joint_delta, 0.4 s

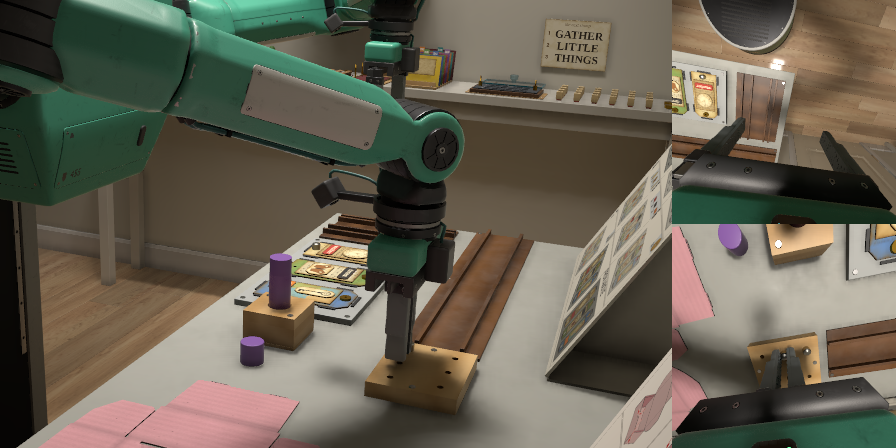R joints 105 40 -117 94 -79 73 -130, 628 -235 32, -1 0 -100, 1 100 0, 9. L joints 103 64 -88 125 103 -98 61, 452 290 166, 0 0 -100, 1 100 0, 110. Torso joints 519. Base. Camera 814 -1004 393, -31 91 -29, 94 33 5

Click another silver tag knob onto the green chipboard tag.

R526478498568504495582491 L500500500500499500500500 B500500500
